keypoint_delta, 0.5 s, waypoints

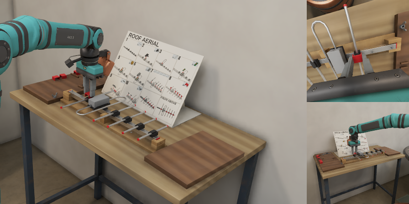R -202 644 1430, 0 100 0, -73 0 68, 26. Camera 731, 3 42 91, 100 -8 0

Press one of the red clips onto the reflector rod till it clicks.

R500513500491499508508499493
